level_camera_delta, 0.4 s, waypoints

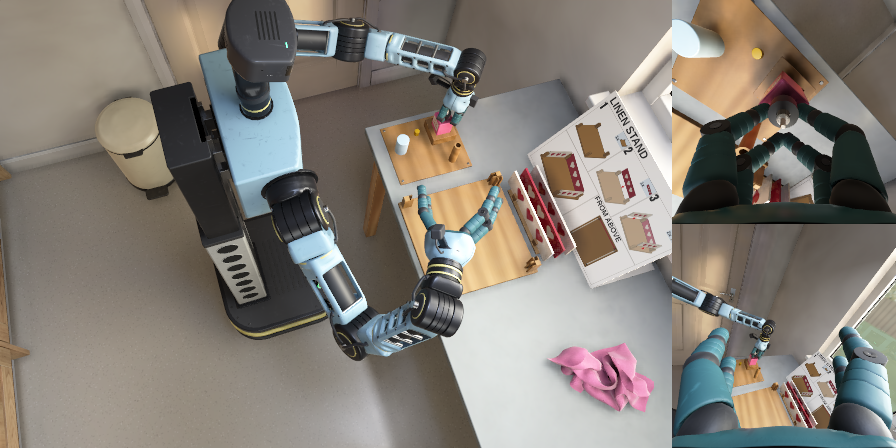R 235 938 419, 26 7 96, 89 -41 -21, 112, tips 19 -66 131, 19 66 131, -19 66 131, -19 -66 131. L 341 1365 858, 0 100 0, 54 0 84, 22, tips 19 19 130, 19 -20 131, -19 -5 130, -19 4 130. Base. Camera 1475, 1 93 36, 100 -1 0

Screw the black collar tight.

R500500500500500500500 L493500494500552500485t500472486i500542473m500536470r500464469 B500500500
